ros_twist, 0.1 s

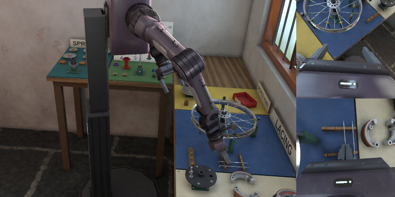R 413 -473 24, 43 -31 -85, -26 -94 21, 2. L 283 -49 176, 34 -56 -76, -86 -52 0, 110. Base. Camera -196 -1453 952, 21 84 -50, 98 -22 4

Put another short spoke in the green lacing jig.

right_twist: {linear: {x: 0.001, y: 0.004, z: 0.039}, angular: {x: 0.00, y: 0.00, z: 0.00}}
right_gripper: {position: 0.000}
left_twist: {linear: {x: 0.000, y: 0.000, z: 0.000}, angular: {x: 0.00, y: 0.00, z: 0.00}}
left_gripper: {position: 0.110}
cmd_vel: {linear: {x: 0.000, y: 0.000}, angular: {z: 0.00}}
